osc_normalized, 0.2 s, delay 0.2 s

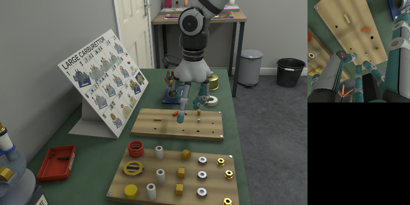R 516 16 104, 3 2 -100, -91 -41 -4, 23, tips 0 -20 147, 112 -36 130, 12 16 146, -12 15 146, -113 -36 129. Base. Camera 298 615 492, 44 -74 -51, -88 -47 -7

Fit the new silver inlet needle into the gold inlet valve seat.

[-0.019, -0.025, -0.092, 0.006, 0.013, -0.021, 0.71, 0.000, 0.000, 0.000, 0.000, 0.000, 0.000, 0.000, 0.000, 0.000, 0.000, 0.000, 0.000, 0.000, 0.000, 0.000, 0.000, 0.000, 0.000]
